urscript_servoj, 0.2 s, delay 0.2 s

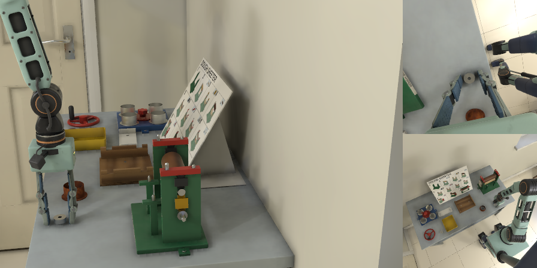R joints 30 34 9 134 -24 13 -85, 345 -120 23, 1 0 -100, -100 5 -1, 45. Torso joints 404. Base. Camera 477 -1395 658, 15 93 -33, 99 -16 -1
servoj([0.5158, 0.5984, 0.1621, 2.3404, -0.4184, 0.2212, -1.4891])
rq_move(171)
set_torso([0.404])
set_base([0.000, 0.000, 0.0000])

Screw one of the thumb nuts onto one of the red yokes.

servoj([0.5042, 0.5971, 0.1507, 2.3467, -0.4214, 0.2050, -1.4799])
rq_move(254)
